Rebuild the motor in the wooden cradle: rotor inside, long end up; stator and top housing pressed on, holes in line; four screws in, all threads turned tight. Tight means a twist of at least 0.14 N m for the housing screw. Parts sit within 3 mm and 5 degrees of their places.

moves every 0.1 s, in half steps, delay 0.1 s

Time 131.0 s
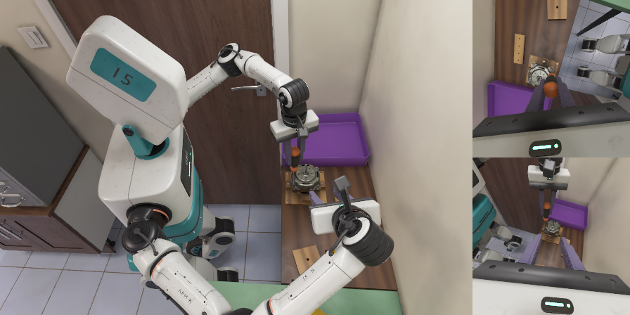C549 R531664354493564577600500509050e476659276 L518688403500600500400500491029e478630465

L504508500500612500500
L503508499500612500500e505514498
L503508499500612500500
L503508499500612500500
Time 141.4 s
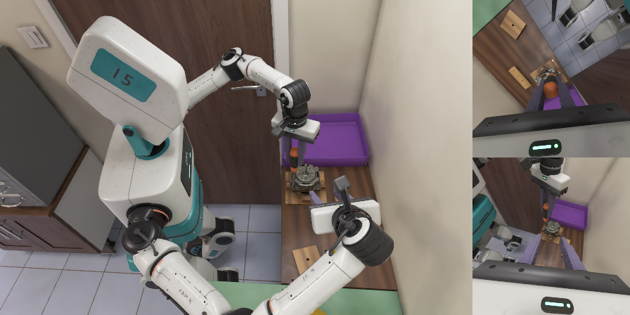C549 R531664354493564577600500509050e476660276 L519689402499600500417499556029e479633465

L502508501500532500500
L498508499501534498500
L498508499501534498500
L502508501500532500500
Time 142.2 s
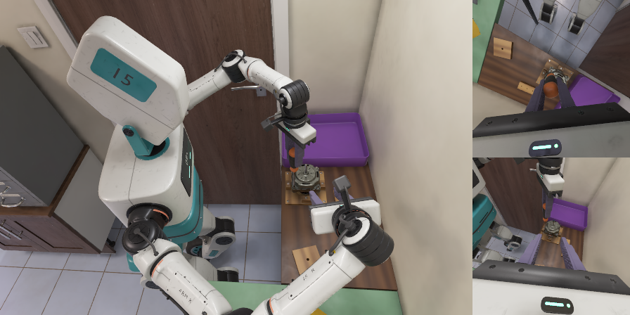C549 R531664354493564577600500509050e476660276 L518689402500600500452500588029e480635465

L500508500500532500500
L502508501500534500500
L500508500500534500500
L500508500500532500500
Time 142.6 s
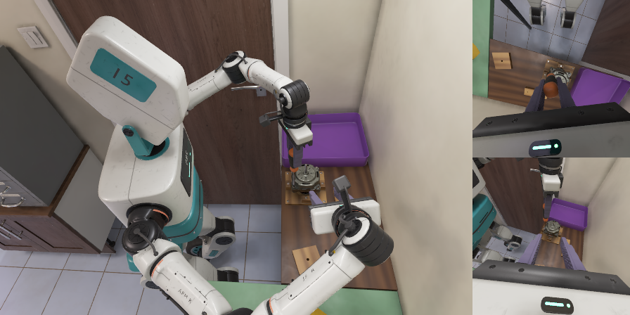C549 R531664354493564577600500509050e476660276 L518689402500600500474500596029e480636465

L500508500500534500500e500498500
L500508500500534500500e502504501
L500508500500532500500e502504501
L500508500500526500500e502506501
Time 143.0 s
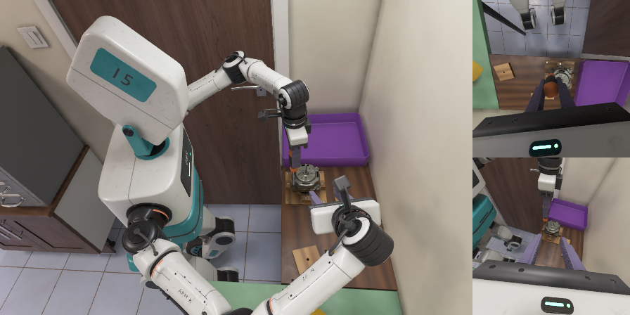C549 R531664354493564577600500509050e476660276 L518689402500600500496500600029e480636465

L504508502499518502500e502506501
L504508502499514502500e502506501
L500508500500514500500
L498508499501514498500
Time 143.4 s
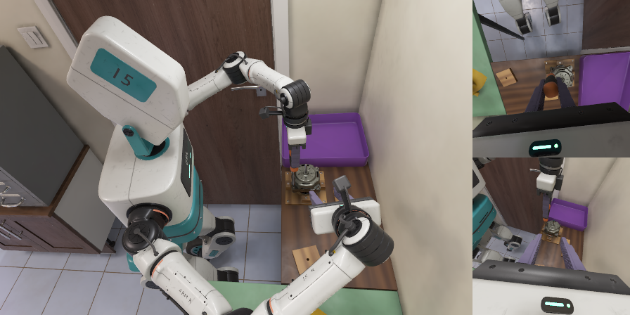C549 R531664354493564577600500509050e476660276 L518689402500600500506500600029e481637465

L500508500500514500500
L500508500500522500500
L502500501500500500500
hold
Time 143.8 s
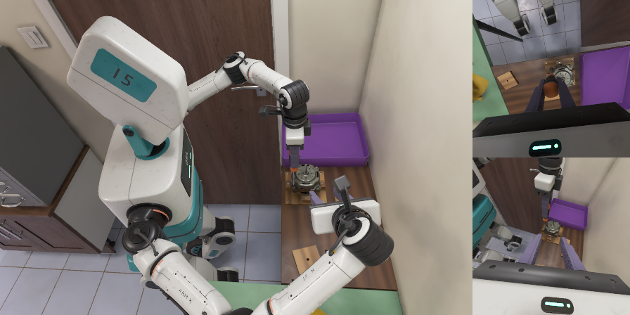C549 R531664354493564577600500509050e476660276 L518689402500600500508500600029e481637465

hold
hold
hold
L499504497501512498500
L499508497501524498500
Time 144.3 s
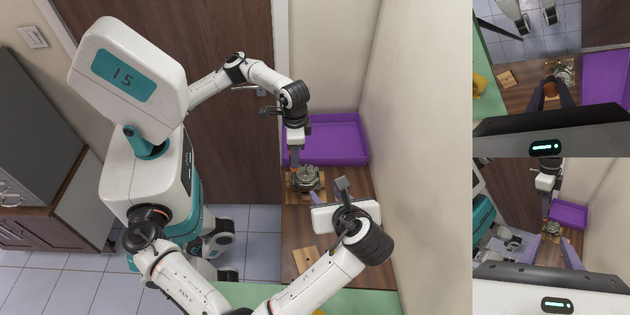C549 R531664354493564577600500509050e476660276 L518689402500600500509500600029e481637464

L500508500498528499500
L500500500500498500500
hold
hold
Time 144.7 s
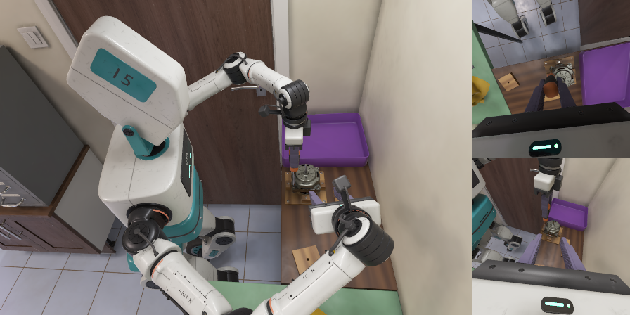C549 R531664354493564577600500509050e476660276 L518689402500600501511499599030e481637464

hold
hold
L500492500
L505482498499496502500
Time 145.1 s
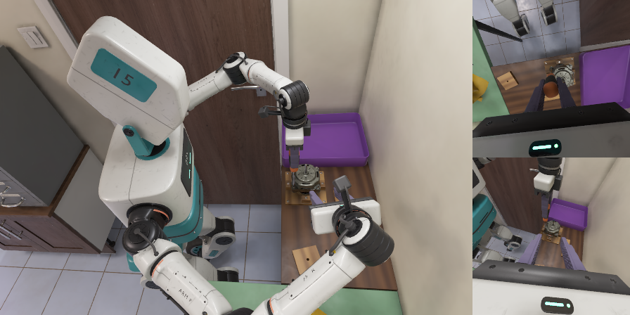C549 R531664354493564577600500509050e476660276 L518688402500600501511499599030e481637464

L518480484499484502500
L530486470500470500500
L542492472501462498500
L550498480501462498500
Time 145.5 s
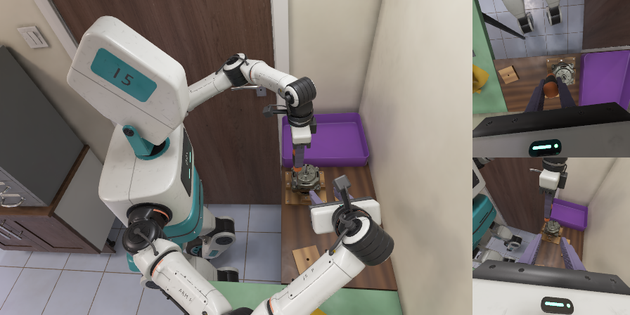C549 R531664354493564577600500509050e476660276 L523685397499600500496500600030e482635455

L551500493499462497500
L553502503499462497500
L556504515500462500500
L547508522500458500500
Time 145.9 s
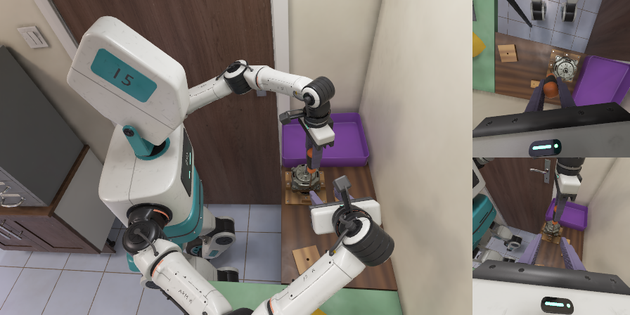C549 R531664354493564577600500509050e476660276 L535685397499600500467500594030e482636446

L525506517501436498500
L507502509501410498500
L499498502501400498500
L499498502500398500500
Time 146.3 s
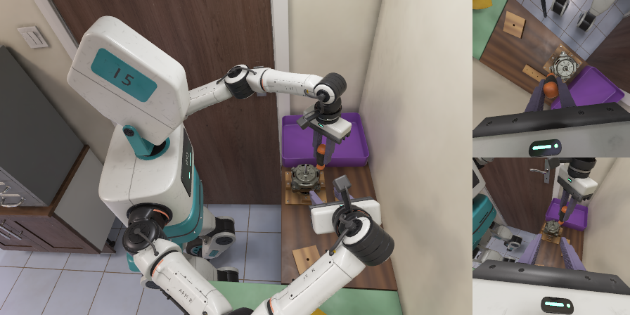C549 R531664354493564577600500509050e476660276 L539686400500600500422500562030e482636446

L499500502500398500500
L497500501500396500500
L496500500500396500500
L497498501500398500500
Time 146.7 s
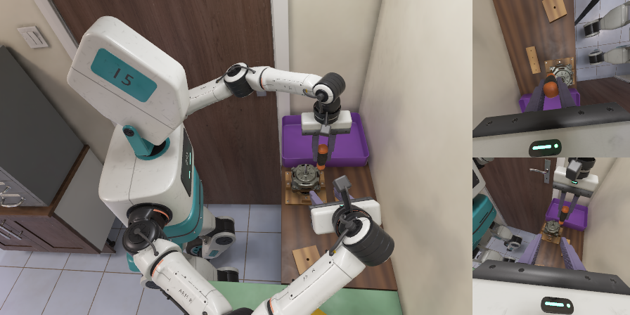C549 R531664354493564577600500509050e476660276 L539686401500600500401500489030e482635447

L497500501500398500500
L498500499500396500500e497486497
L498500499500396500500
L498498499500398500500
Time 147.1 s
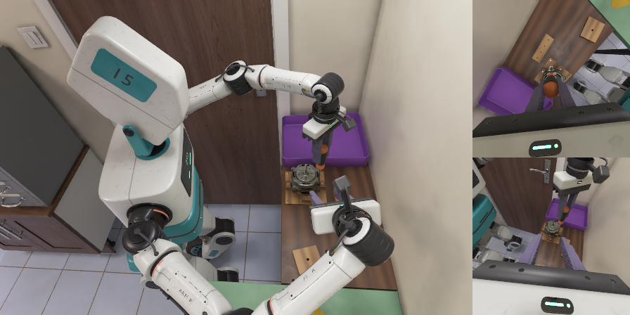C549 R531664354493564577600500509050e476660276 L539686401500600500438500422030e481633447

L499498497500398500500
L500498496502396501500
L500500496502396501500
L500500500500398500500
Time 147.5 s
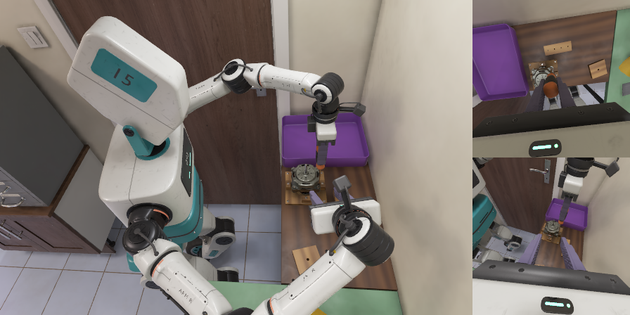C549 R531664354493564577600500509050e476660276 L538686400499600500512500401030e481632445

L500500500500398500500
L500500500500396500500
L501500498500396500500
L501498498500404500500
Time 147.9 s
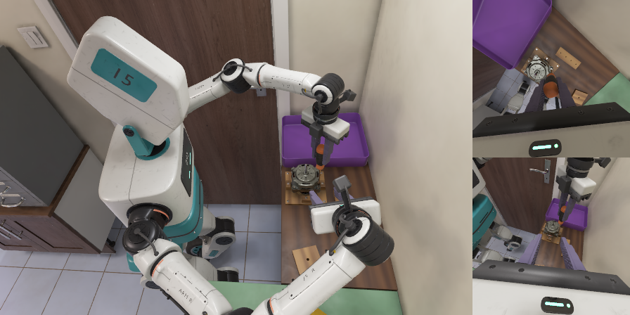C549 R531664354493564577600500509050e476660276 L538686400500600500579500438030e480631446

L502498496502440501500
hold
L498502499500498500500
L499500502
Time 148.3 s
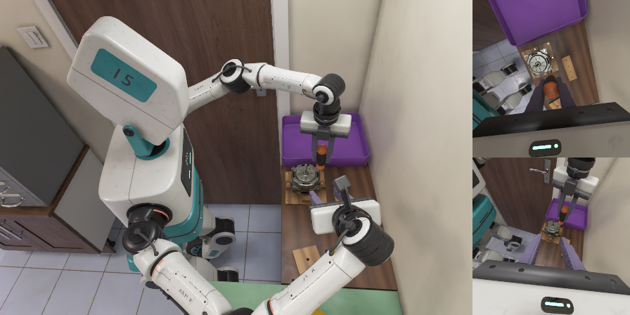C549 R531664354493564577600500509050e476660276 L539686399499600500595501470030e480631444

hold
hold
hold
L500502500
L500504500
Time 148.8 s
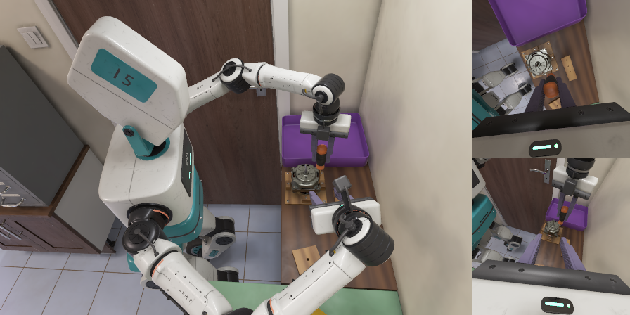C549 R531664354493564577600500509050e476660276 L539686399500600500595500470030e480631445

L500508500
L499512502500508500500
L499508502500546500500
L497506501500588500500
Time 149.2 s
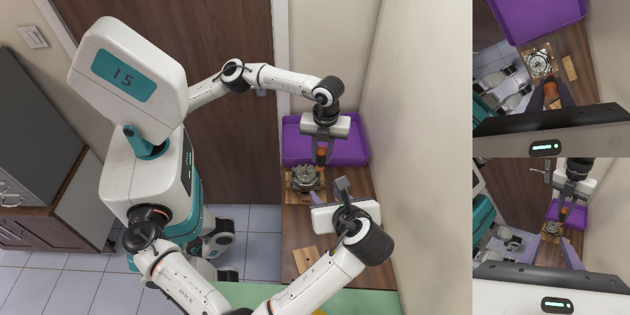C549 R531664354493564577600500509050e476660276 L538688400500600500593500463029e480631446

L499506502500606500500
L498506504500610500500
L498508504500612500500
L503508503499612502500
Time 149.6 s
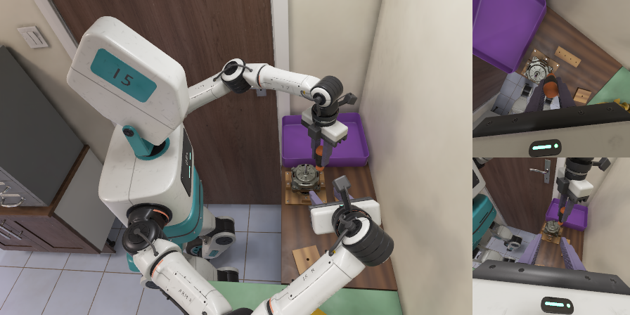C549 R531664354493564577600500509050e476660276 L538688400501600500539500408029e481633448

L504506502501610503500
L501506503500610500500
L500506500500610500500
L502508501500610500500
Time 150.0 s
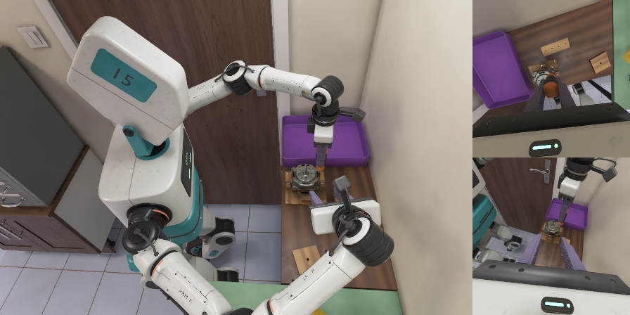C549 R531664354493564577600500509050e476660276 L538688400500600500458500409029e482635448

L502508501500612500500
L504508502499612502500
L504508502499610502500
L500506500500610500500
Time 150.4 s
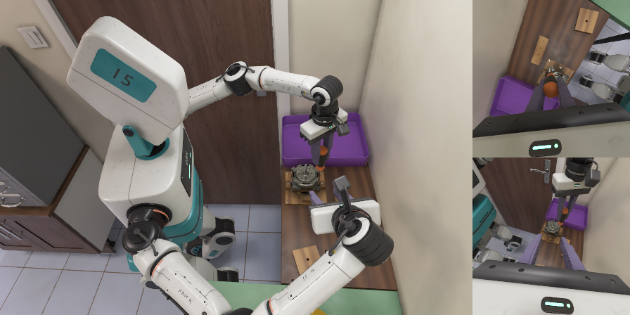C549 R531664354493564577600500509050e476660276 L539688401500600500404500471029e482636448

L501506498500612500500e503502497
L503506497501612503500
L503506497501610503500
L499506497500610500500
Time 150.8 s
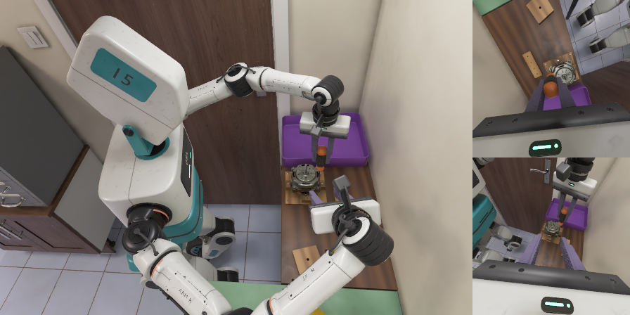C549 R531664354493564577600500509050e476660276 L539688400500600500414500551029e483637446

L501506498499610502500
L501506498499610502500
L501506498499612502500
L498506499500604500500
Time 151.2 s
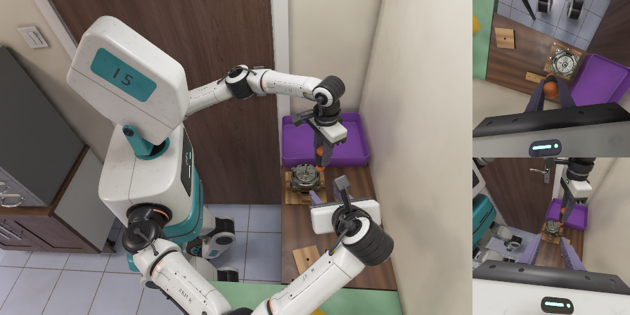C549 R531664354493564577600500509050e476660276 L539688400500600500480500598029e483638446

L498506499500564500500
hold
L503506499501504503500
hold
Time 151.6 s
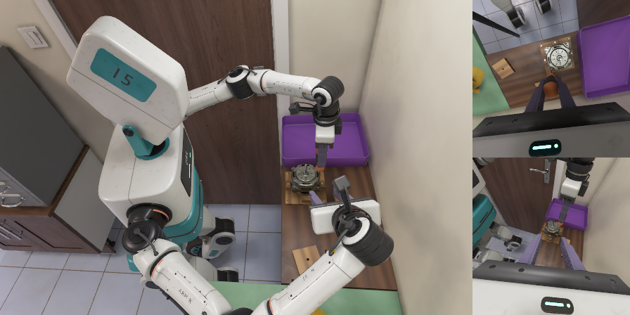C549 R531664354493564577600500509050e476660276 L539688400500600500519500598029e483639446

hold
L498496499500496500500
L498488499500486500500
L500488500500450500500
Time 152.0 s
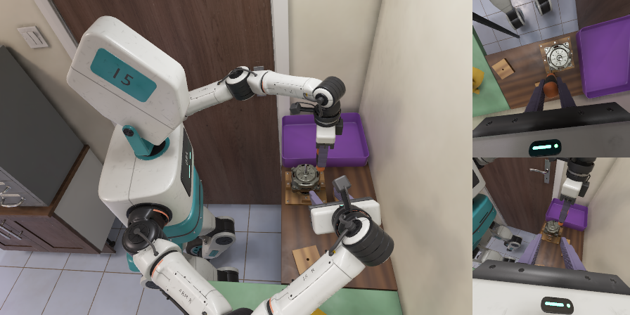C549 R531664354493564577600500509050e476660276 L539687399500600501517499599029e483638445

L501494503500410500500
L501500503500394500500
L501500503500392500500
L499500502500390500500
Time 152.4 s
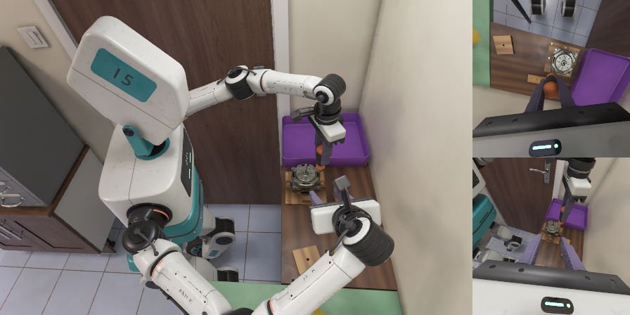C549 R531664354493564577600500509050e476660276 L539686400500600501453499588029e483637445

L498498504498390499500
L497498501501390498500
L499500502500390500500e495486502
L498500499500390500500
